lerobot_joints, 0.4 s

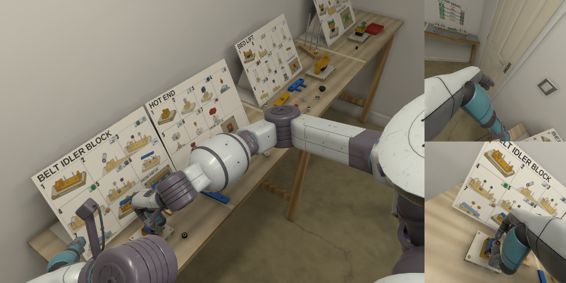R joints 97 31 -78 106 36 -96 87, 758 -34 64, -1 -1 -100, 95 -32 0, 8, tips 24 38 133, 26 78 135, 9 54 91. L joints 77 50 -11 129 41 -110 116, 698 344 424, 66 -44 -61, -42 -89 19, 119, tips 21 14 152, 30 -130 154, 6 -130 154. Torso joints 422. Base. Camera 294 543 1017, 31 -69 -65, -91 -41 0
{"right_j1.pos": 97.1, "right_j2.pos": 30.8, "right_j3.pos": -77.9, "right_j4.pos": 106.2, "right_j5.pos": 35.5, "right_j6.pos": -95.7, "right_j7.pos": 87.0, "right_grip.pos": 6, "right_thumb_x.pos": 23.7, "right_thumb_y.pos": 38.1, "right_thumb_z.pos": 133.4, "right_index_x.pos": 26.2, "right_index_y.pos": 77.9, "right_index_z.pos": 135.2, "right_middle_x.pos": 8.7, "right_middle_y.pos": 54.4, "right_middle_z.pos": 91.4, "left_j1.pos": 77.4, "left_j2.pos": 50.3, "left_j3.pos": -10.8, "left_j4.pos": 128.7, "left_j5.pos": 41.1, "left_j6.pos": -110.2, "left_j7.pos": 116.0, "left_grip.pos": 100, "left_thumb_x.pos": 21.4, "left_thumb_y.pos": 13.5, "left_thumb_z.pos": 151.9, "left_index_x.pos": 29.9, "left_index_y.pos": -129.6, "left_index_z.pos": 153.6, "left_middle_x.pos": 5.8, "left_middle_y.pos": -130.1, "left_middle_z.pos": 154.5, "t1.pos": 422.3, "forward.pos": 0.0, "left.pos": 0.0, "turn_left.pos": 0.0}

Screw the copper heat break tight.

{"right_j1.pos": 99.4, "right_j2.pos": 39.9, "right_j3.pos": -79.9, "right_j4.pos": 105.8, "right_j5.pos": 52.0, "right_j6.pos": -62.5, "right_j7.pos": 41.2, "right_grip.pos": 6, "right_thumb_x.pos": 23.7, "right_thumb_y.pos": 38.4, "right_thumb_z.pos": 133.6, "right_index_x.pos": 26.1, "right_index_y.pos": 77.8, "right_index_z.pos": 135.1, "right_middle_x.pos": 8.7, "right_middle_y.pos": 54.7, "right_middle_z.pos": 91.8, "left_j1.pos": 77.3, "left_j2.pos": 50.3, "left_j3.pos": -10.9, "left_j4.pos": 128.7, "left_j5.pos": 41.0, "left_j6.pos": -110.2, "left_j7.pos": 116.1, "left_grip.pos": 100, "left_thumb_x.pos": 21.3, "left_thumb_y.pos": 13.5, "left_thumb_z.pos": 151.9, "left_index_x.pos": 29.9, "left_index_y.pos": -129.6, "left_index_z.pos": 153.6, "left_middle_x.pos": 5.8, "left_middle_y.pos": -130.1, "left_middle_z.pos": 154.5, "t1.pos": 423.3, "forward.pos": 0.0, "left.pos": -0.2, "turn_left.pos": 0.0}
